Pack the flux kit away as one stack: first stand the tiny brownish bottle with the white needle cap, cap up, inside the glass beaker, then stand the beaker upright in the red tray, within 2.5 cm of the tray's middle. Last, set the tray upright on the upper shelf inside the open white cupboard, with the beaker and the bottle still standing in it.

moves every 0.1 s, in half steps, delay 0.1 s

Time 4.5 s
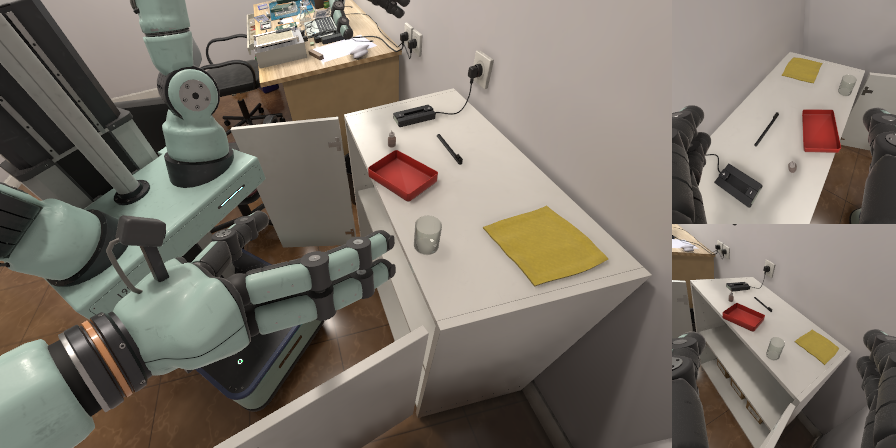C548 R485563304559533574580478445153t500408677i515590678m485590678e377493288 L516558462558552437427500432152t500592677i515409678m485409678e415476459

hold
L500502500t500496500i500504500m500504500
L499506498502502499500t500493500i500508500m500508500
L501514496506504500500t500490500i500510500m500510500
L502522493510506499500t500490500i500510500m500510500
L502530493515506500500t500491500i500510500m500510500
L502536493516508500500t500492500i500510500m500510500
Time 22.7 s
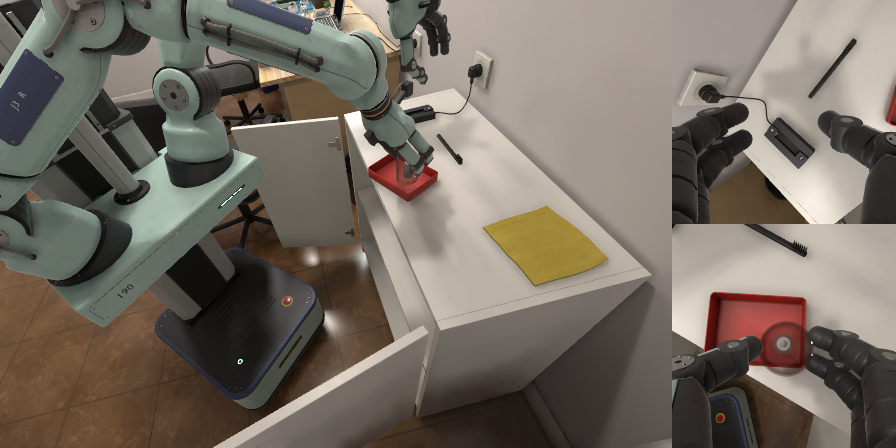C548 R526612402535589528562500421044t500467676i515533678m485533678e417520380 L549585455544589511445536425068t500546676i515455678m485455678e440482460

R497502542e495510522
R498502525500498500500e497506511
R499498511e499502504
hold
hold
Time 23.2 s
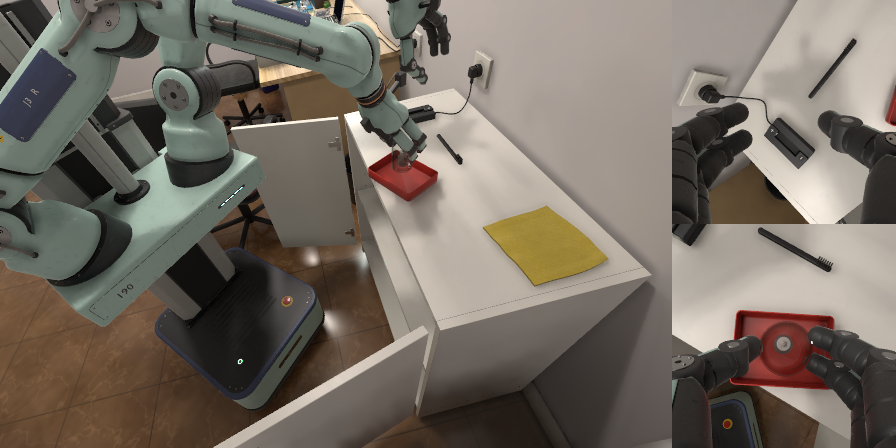C548 R525612410535589528562500422044t500467676i515533678m485533678e417522383 L549585455544589511445536425068t500546676i515455678m485455678e440482460

hold
R500508500
R500518500
R500530500502500499500
R499534498501502498500
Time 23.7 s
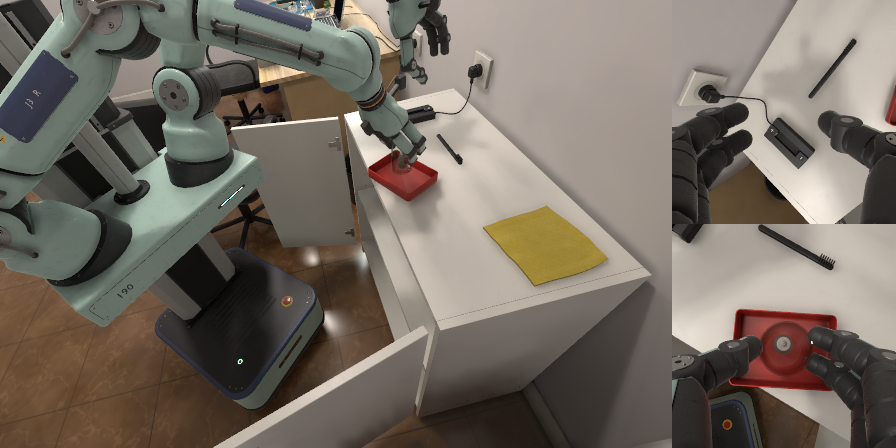C548 R525616411535589529563500422044t500467676i515533678m485533678e418523383 L549585456544589511445536425068t500546676i515455678m485455678e440482460

R499530498
R500520500
R500512500
R499510498
hold
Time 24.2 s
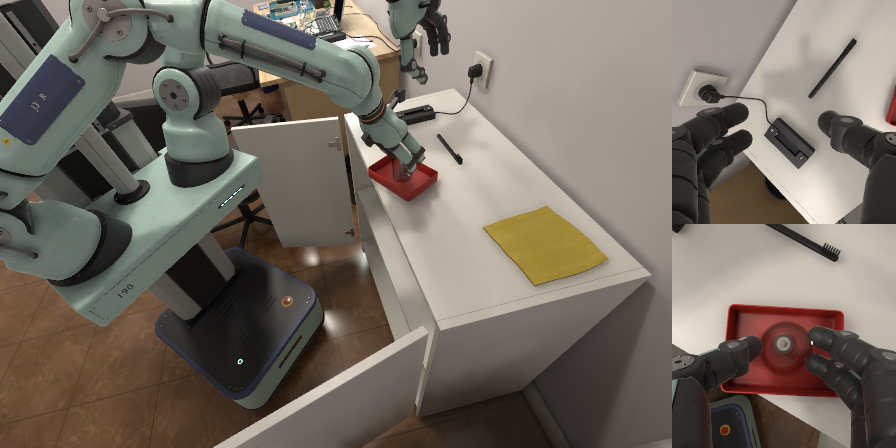C548 R525622410536589528562500421044t500467676i515533678m485533678e419525383 L549585455544589511445536425068t500546676i515455678m485455678e440482460

hold
Rt500508499i500493499
Rt500495502i500506502m500506502
Rt500468504i500526503m500526503
R500502500t500433492i500557497m500557497
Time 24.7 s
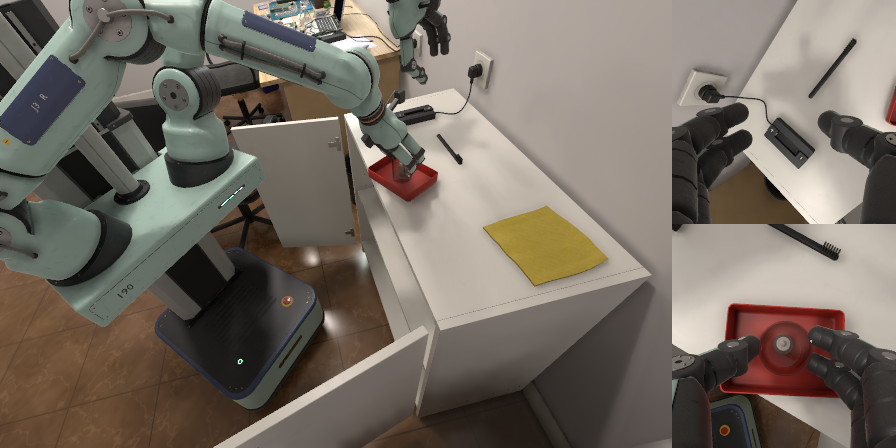C548 R525622410536589528562500421058t500459679i515540680m485540680e418525383 L549585455544589511445536425068t500546676i515455678m485455678e440482460

Rt500429483i500569488m500568488
Rt500451482i500553485m500553485
Rt500473484i500534483m500534483
Rt500487491i500518488m500518488
hold
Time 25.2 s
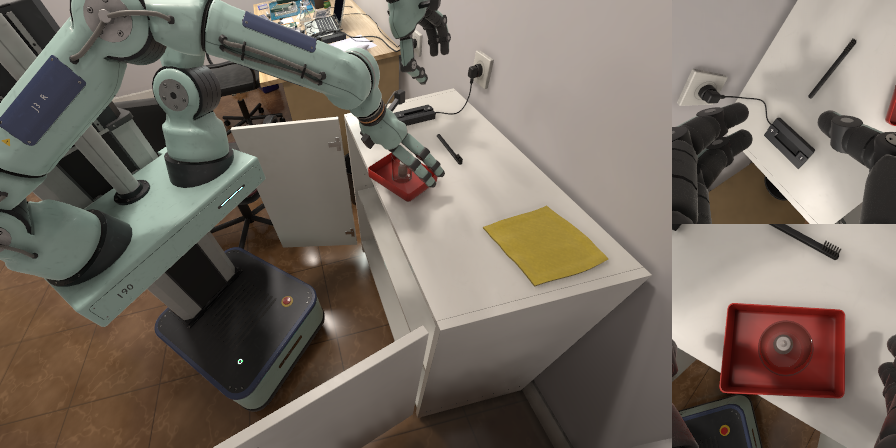C548 R525622410536589528562500421153t500385661i515614664m485614663e419525383 L549585455544589511445536425068t500546676i515455678m485455678e440482460

hold
Rt500499498
Rt500504504i500498501m500498501
R495504495t500508507i500494503m500494503
R487510491501500498500t500511509i500490506m500491506
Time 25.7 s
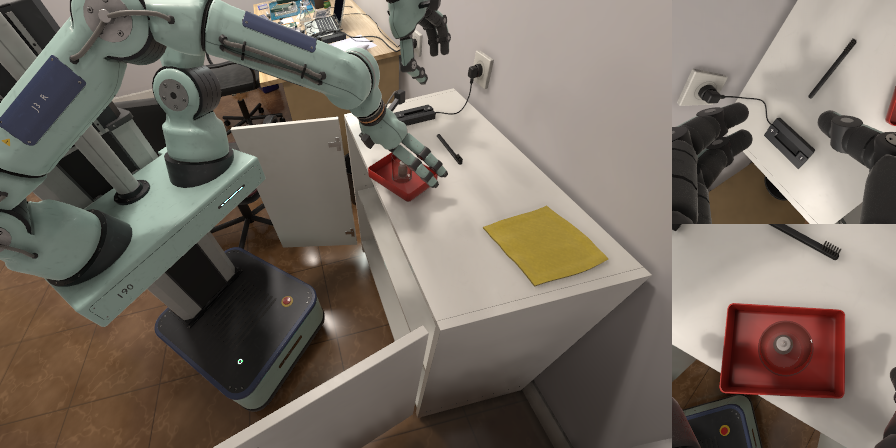C548 R525622410536589528562500421153t500385660i515616662m485615662e418525383 L549585455544589511445536425068t500546676i515455678m485455678e440482460

R481520482503500495500t500512509i500489507m500489508
R476526479505500495500t500512508i500489508m500489508
R477530483t500511508i500489508m500489508
R485530490t500510507i500489508m500488508
R492526494502500499500t500501501i500496503m500497502
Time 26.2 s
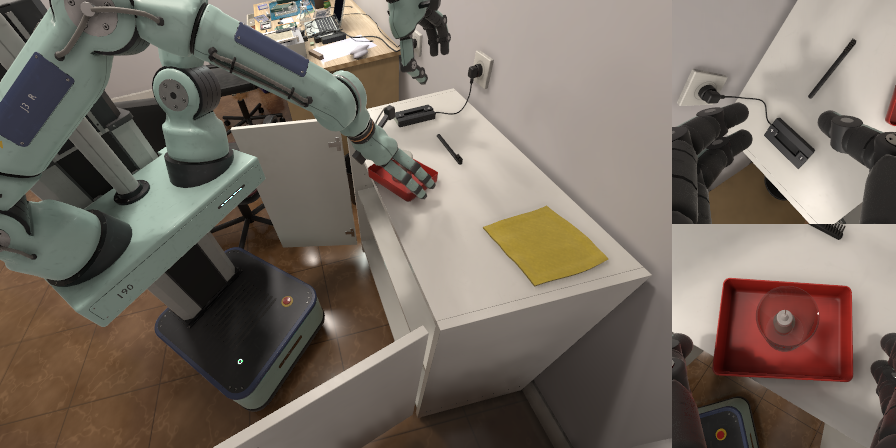C548 R520629406539587531562500421153t500401673i515600672m485599673e418520378 L549585455544589511445536425068t500546676i515455678m485455678e440482460

R497520497t500502501i500496502m500495502
R498510501500500500500t500499500i500498501m500498501
Rt500503502i500495503m500496503
R500500500t500504502m500497502
Ri500498501m500499501
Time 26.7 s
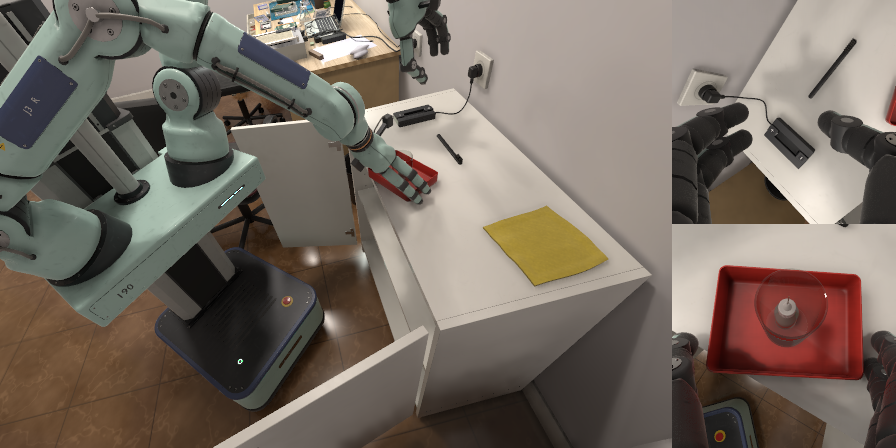C548 R519632406539587531562500422153t500404675i515594676m485594677e419521377 L549585456544589511445536425068t500546676i515455678m485455678e440482460

Rt500508504i500495502m500495502
Rt500501501i500497502
Rt500503500i500494501m500492501
Rt500504499i500493500
Rt500508500i500495500m500495500
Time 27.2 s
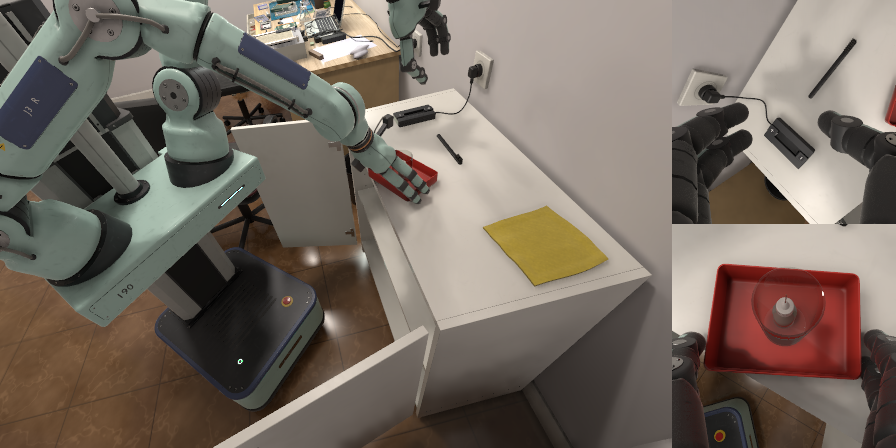C548 R519632406539587531562500422153t500410676i515587678m485586678e419521377 L549585455544589511445536425068t500546676i515455678m485455678e440482460

Rt500505500i500495500m500496500
Ri500498500m500498500
Rt500505503i500494502m500495502
Rt500512504i500490503m500491503
Rt500516505i500487504m500488504
Rm500488503
Rt500516504i500487503m500487503
hold
R500500500
R500498500
R500492500
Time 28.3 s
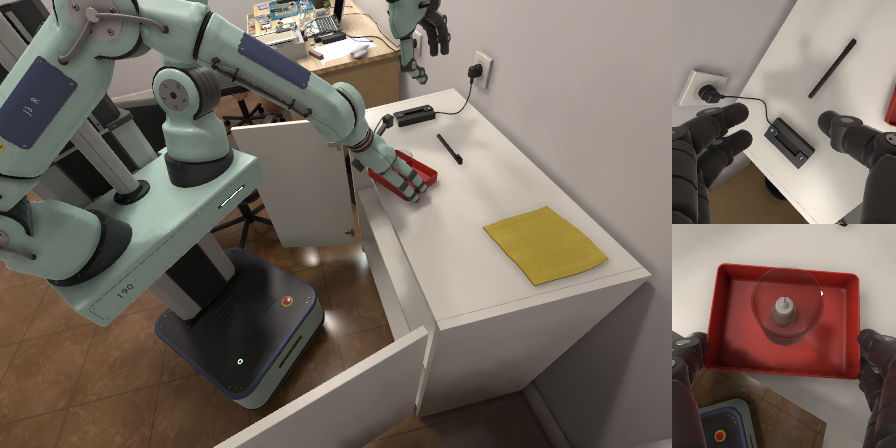C548 R519632406539587531562500422146t500415677i515583678m485583679e419521377 L549585455544589511445536425068t500546676i515455678m485455678e440482460

R499484498
R497468495
R493458487e480474503
R479464466500508500500e474462496
R465478445500516500500
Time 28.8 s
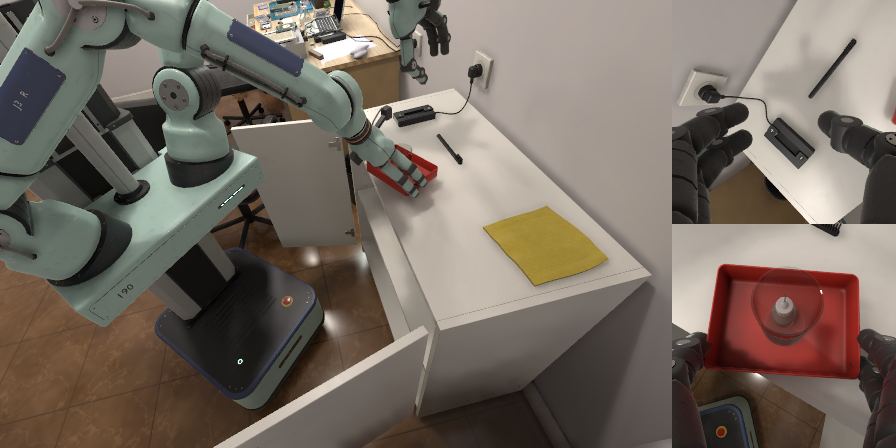C548 R517624402540587530560500420146t500415677i515583678m485583679e415515377 L549585456544589510445536425068t500546676i515455678m485455678e440482460

R454490427500522500500
R450496420500522500500
R448498419500522500500
R449500416500522500500
R448500419498522501500
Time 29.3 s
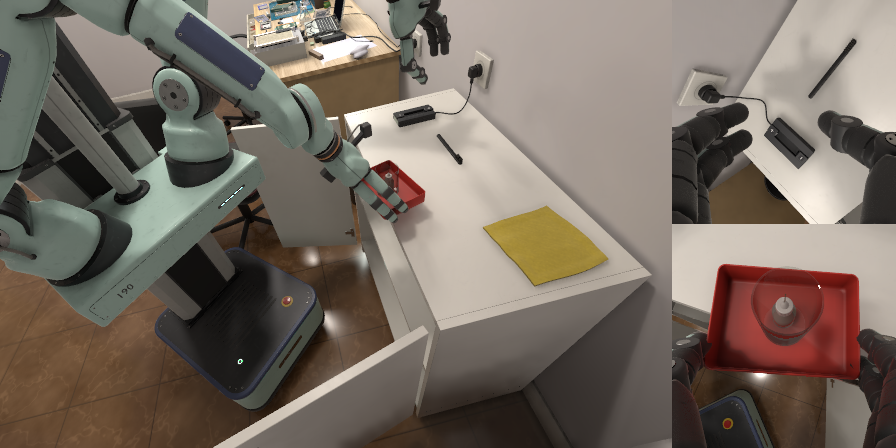C548 R504623381546586522543500410146t500415677i515583679m485583679e408502365 L549585455544589510445536425068t500546676i515455678m485455678e440482460

R449500416499522502500e477466459
R448502421501522502500e480468447
R451508422500522500500e485474434
R467514445500516500500e495488435
R482522472499508502500e510502437
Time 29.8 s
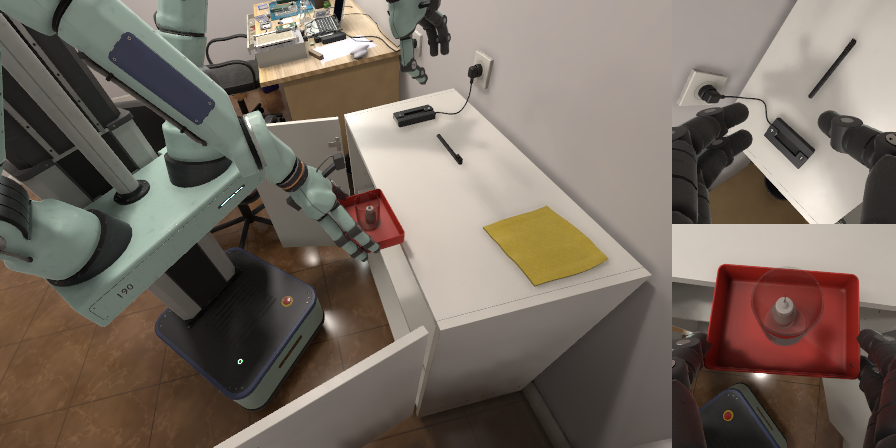C548 R492624361549586513525500403146t500415677i515583678m485583679e404494348 L549585455544589511445536425068t500546676i515455678m485455678e440482460

R490524484499504502500e516512426
R490522486e517514415
R487522483500504500500e516518411
R489520482500504500500e512518429
R493530487e519526445
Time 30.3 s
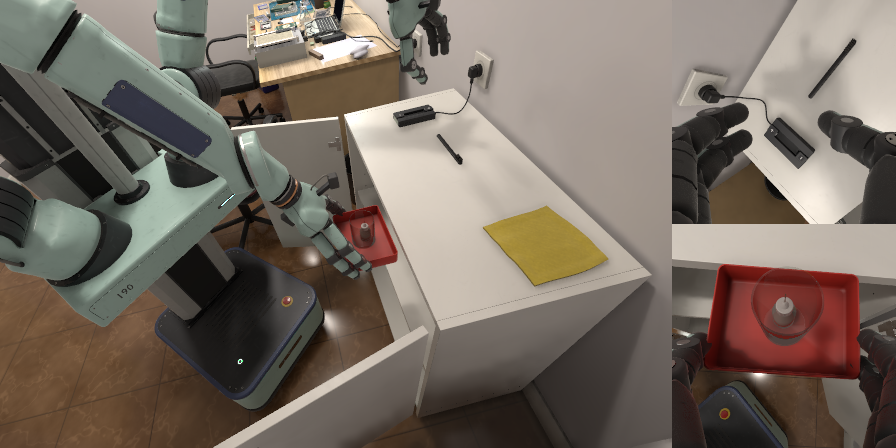C548 R489630356549587510521499402146t500415677i515583678m485583679e408498329 L549585455544589511445536425068t500546676i515455678m485455678e440482460

R494562491502502499500e539550444 L498500501500498500500
R498588494e556576436
R499600498e561594434
R500604500e559602441
R501606502e555606450 L501500502
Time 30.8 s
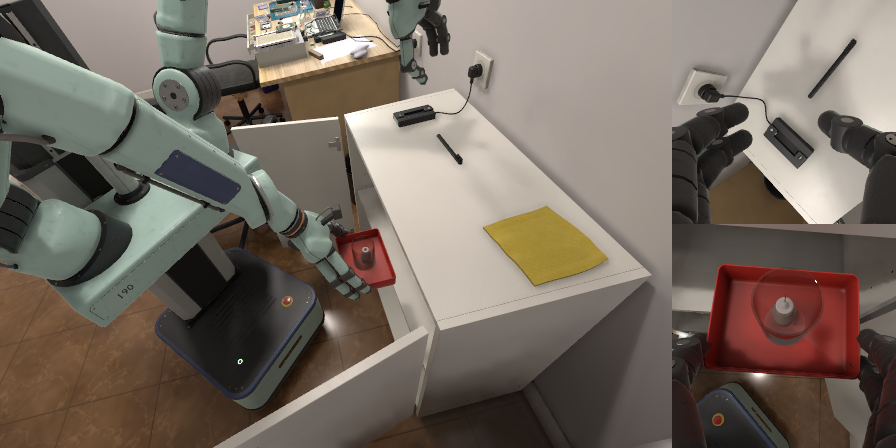C548 R489653355549587510520500402146t500415677i515583678m485583679e422518315 L549585455544589511446536424068t500546676i515455678m485455678e440482460

R500606500
R500606500
R498606501
R498606501
R499606498
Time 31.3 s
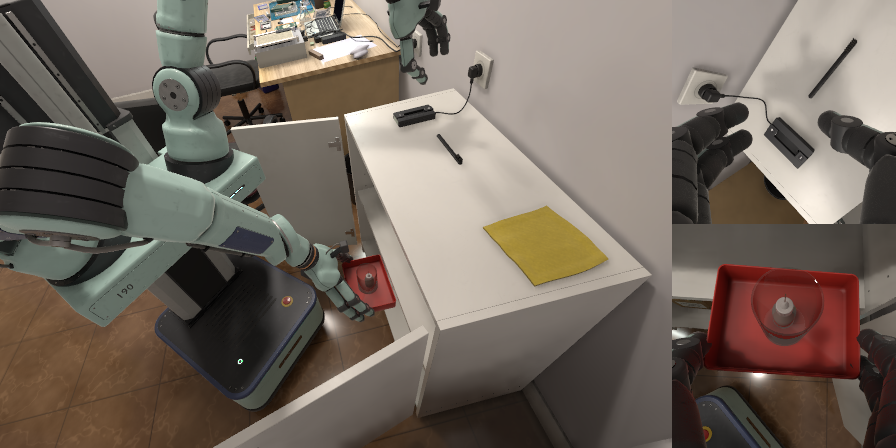C548 R489682356549587510520500402146t500415677i515583678m485583679e433546308 L549585455544589511446536424068t500546676i515455678m485455678e440482460

R502608499
R506604500
R521592503
R536576505
R552554509
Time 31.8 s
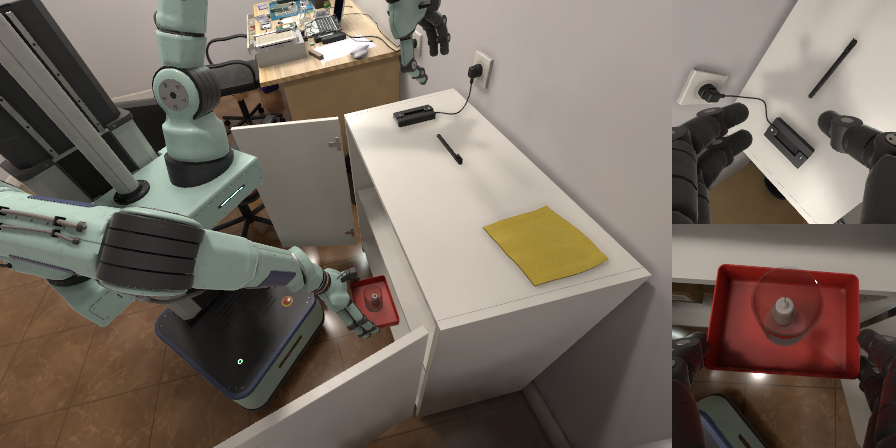C548 R494707356549587510520500402146t500415677i515583678m485583679e437571309 L549585455544589511446536424068t500546676i515455678m485455678e440482460

R561536513
R570518513
R572508514
R574504514
R572502516
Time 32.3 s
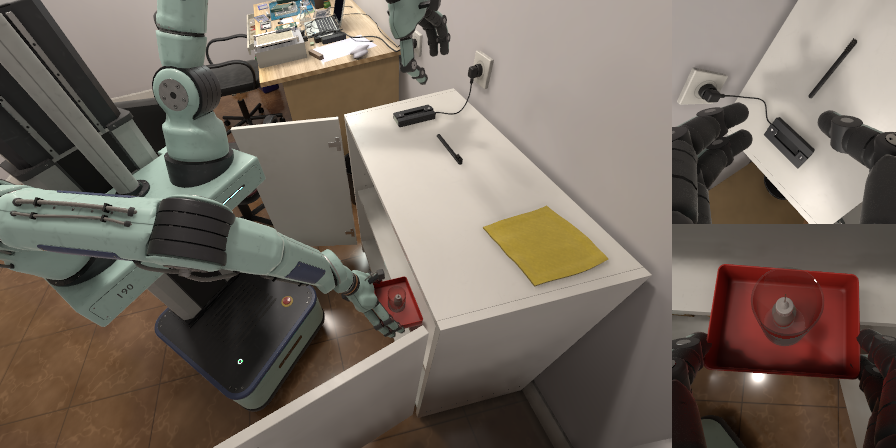C548 R512713360549587510520500402146t500415677i515583678m485583679e441577326 L549585455544589511446536424068t500546676i515455678m485455678e440482460

R570502515
R568502513
R566500514
R561498513
R544508511
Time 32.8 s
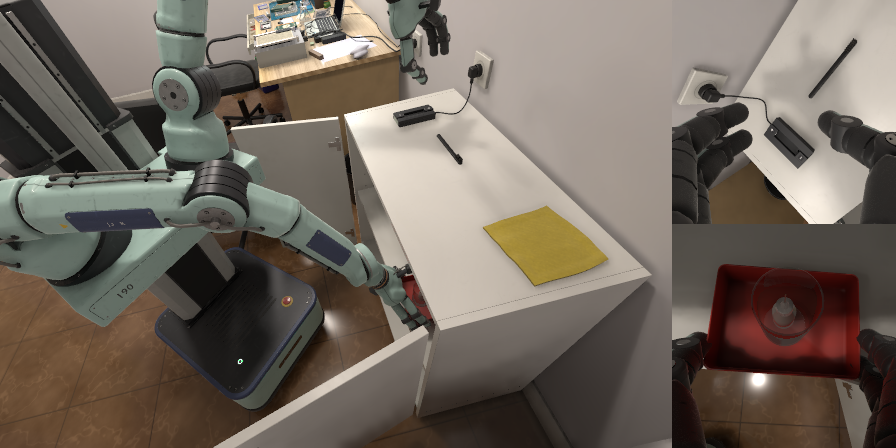C548 R530714364549587511520501402146t500415677i515583678m485583679e440585352 L549585456544589511446536424068t500546676i515455678m485455678e440482460

R524518506
R509522502
R504518499
R502514499
R499512498
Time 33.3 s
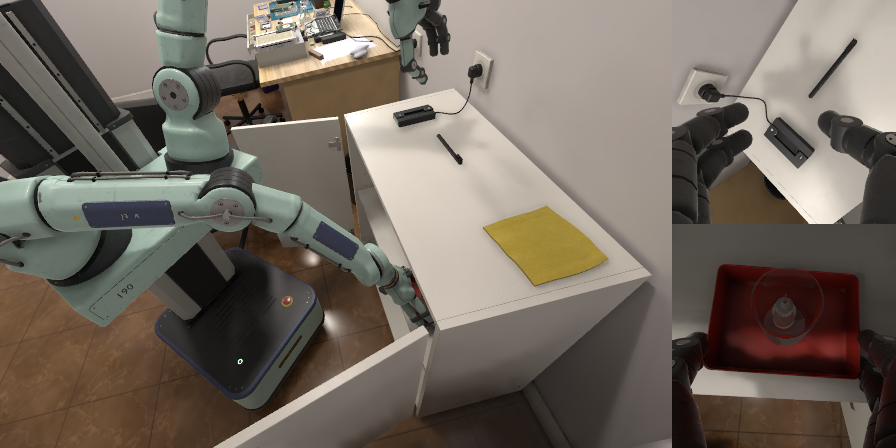C548 R533719365549587510520500402146t500415677i515583678m485583679e437595358 L549585456544589511446536424068t500546676i515455678m485455678e440482460

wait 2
Rt500512503i500489503m500489503
Rt500504501i500496501m500496501
Rt500499500i500501500m500501500
R500500500
Ri500501500m500501500
Rt500500501i500501500m500501500
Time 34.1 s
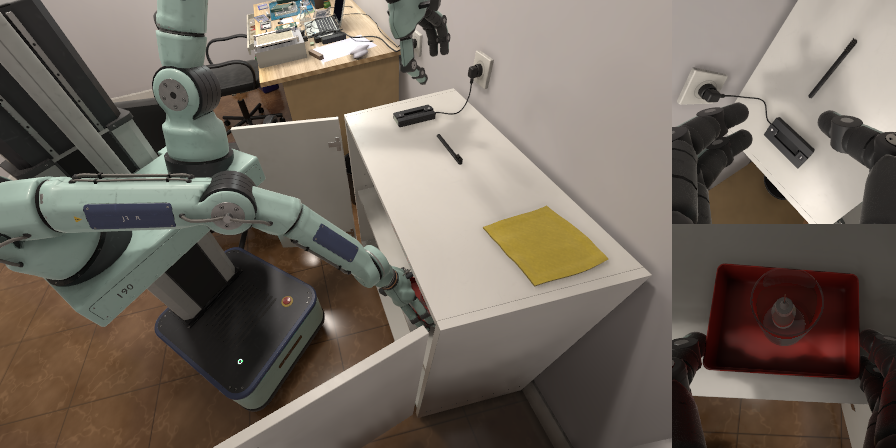C548 R533719365549587510520500402152t500412677i515586678m485586678e437596357 L549585455544589511446536424068t500546676i515455678m485455678e440482460

Rt500498500i500503500m500503500
Rt500495500i500505500m500505500
hold
Rt500498500
Rt500499500i500501500m500501500
R493492498t500496498i500505498m500505498
R484482496t500493495i500508495m500508495
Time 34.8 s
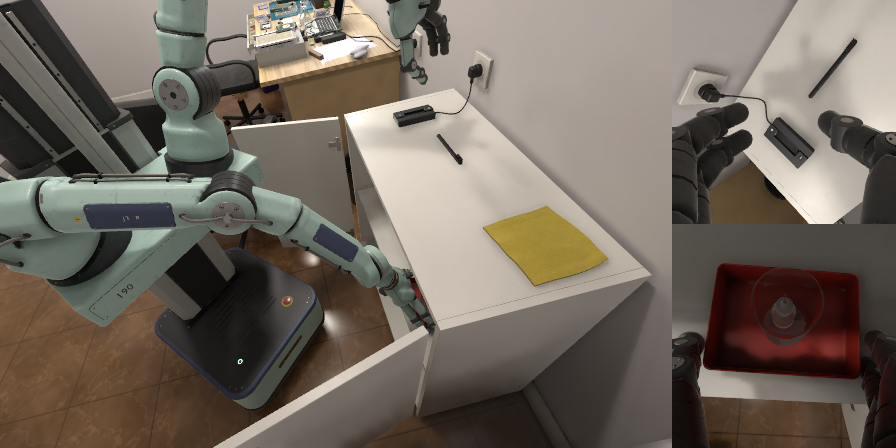C548 R533719364549587510520500402153t500406676i515591678m485591678e438594357 L549585455544589511446536424068t500546676i515455678m485455678e440482460

R473468493t500490493i500511493m500511493
R460464490t500491494i500509494m500509494
R459468492501500498500
R463476493503500495500e505464400
R469478494502500493500
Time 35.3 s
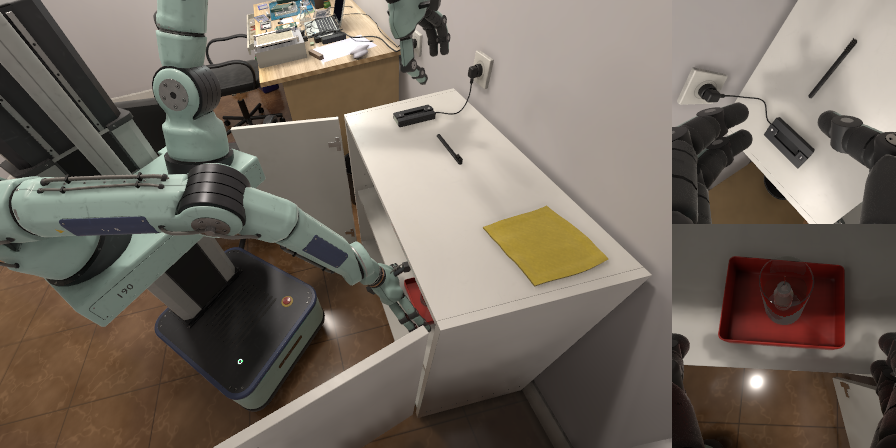C548 R524711362551585510520499402153t500395669i515602671m485602671e441579337 L549585455544589511446536424068t500546676i515455678m485455678e440482460

R472480495502500491500
R465478493503500489500e489496412
R447474489506500482500e482498399
R434468486507500478500
R427468488506500476500
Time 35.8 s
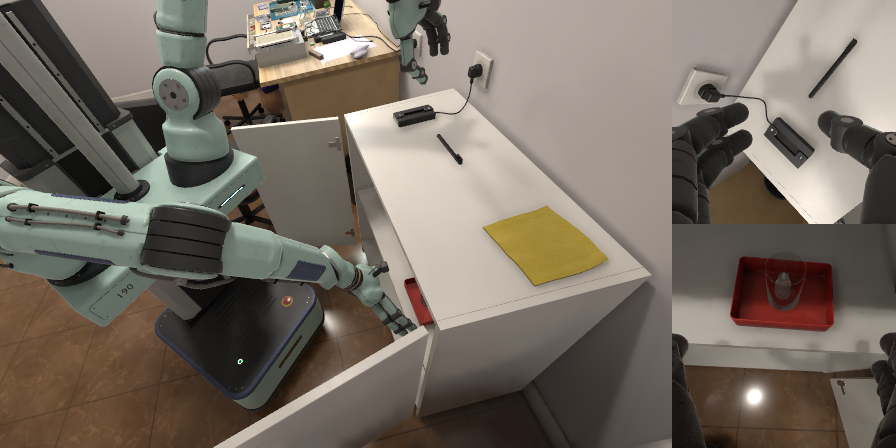C548 R512704360562577512520499402153t500395669i515603670m485603671e438577312 L549585456544589511446536424068t500546676i515455678m485455678e440482460

R428466486506500474500
R439474489507500478500
R459484492504500484500
R478494495
R491500498501500498500
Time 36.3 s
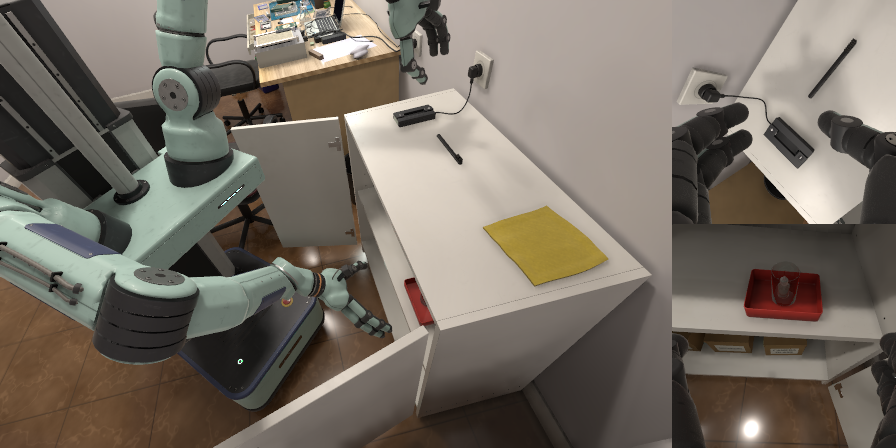C548 R499697358574566514520499402153t500395669i515603670m485603671e430582295 L549585455544589511446536424068t500546676i515455678m485455678e440482460

hold
hold
hold
R500500500
hold
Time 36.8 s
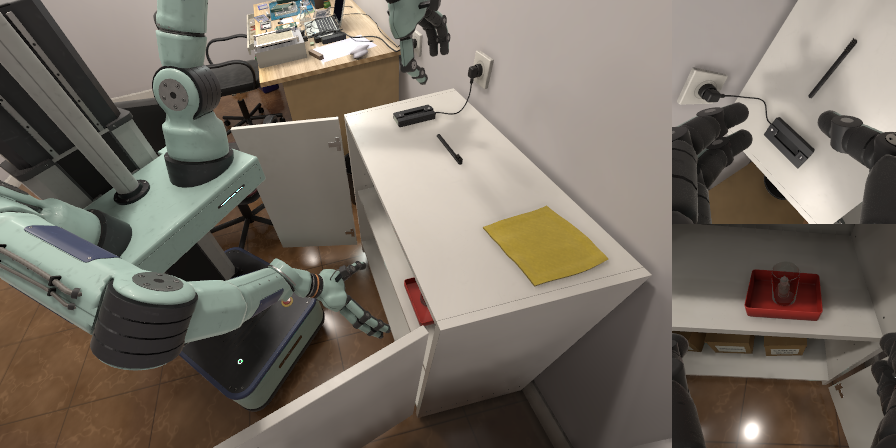C548 R499697358574566515520500402153t500395669i515603670m485603671e430583294 L549585455544589511446536424068t500546676i515455678m485455678e440482460

hold
hold
hold
hold
hold
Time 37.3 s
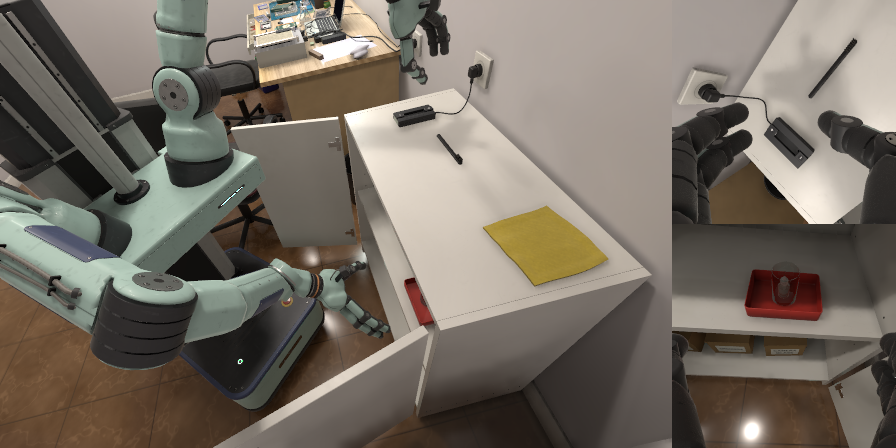C548 R499697358574566515520500402153t500395669i515603670m485603671e430583294 L549585455544589511446536424068t500546676i515455678m485455678e440482460

done
